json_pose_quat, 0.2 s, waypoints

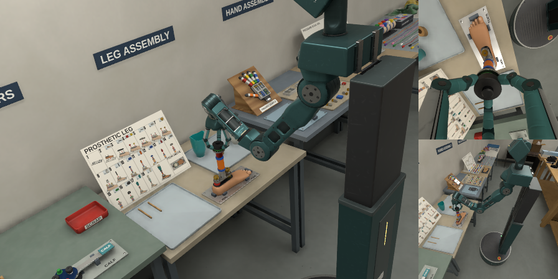R 557 17 249, 4 4 -100, -61 79 1, 41, tips 0 -29 150, 24 14 150, -25 15 151. Base. Camera -531 983 1119, 66 -56 -50, -70 -70 -14
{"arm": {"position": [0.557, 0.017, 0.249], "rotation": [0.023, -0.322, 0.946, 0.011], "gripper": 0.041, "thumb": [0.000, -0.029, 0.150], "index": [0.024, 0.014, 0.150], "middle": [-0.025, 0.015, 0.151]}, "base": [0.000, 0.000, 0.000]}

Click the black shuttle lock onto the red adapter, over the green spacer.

{"arm": {"position": [0.556, 0.017, 0.231], "rotation": [0.011, -0.322, 0.946, 0.012], "gripper": 0.026, "thumb": [0.000, 0.000, 0.135], "index": [-0.012, -0.007, 0.126], "middle": [0.010, -0.009, 0.126]}}
